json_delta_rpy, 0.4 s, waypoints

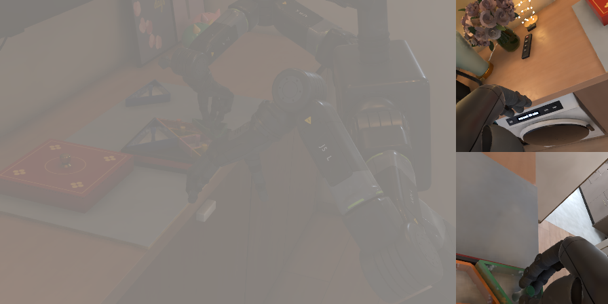R 406 -323 80, -2 -5 -100, -57 -82 5, 5, tips 15 36 124, 24 55 125, 6 56 125, -10 43 56, -22 42 51. L 325 377 242, 0 0 -100, -100 0 0, 96, tips 15 12 123, 21 -106 124, 4 -106 125, -13 -107 122, -28 -104 102. Base. Camera 281 1496 837, 4 -91 -42, -100 -6 4

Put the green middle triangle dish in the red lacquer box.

{"right": {"position": {"x": -0.3, "y": -0.1, "z": -15.7}, "grip": 0.00, "thumb": {"thumb_x": 0.0, "thumb_y": 5.0, "thumb_z": -1.0}, "index": {"index_x": -1.0, "index_y": -3.0, "index_z": -1.0}, "middle": {"middle_x": 0.0, "middle_y": -3.0, "middle_z": -1.0}, "ring": {"ring_x": -0.2, "ring_y": 0.3, "ring_z": -0.3}, "little": {"little_x": 0.4, "little_y": 0.0, "little_z": 0.0}}, "left": {"position": {"x": 0.1, "y": 0.1, "z": 0.0}, "rotation": {"roll": 0.1, "pitch": 0.0, "yaw": 0.0}}, "base": {"forward": 0.1, "left": -0.3, "turn_left": 0.0}}
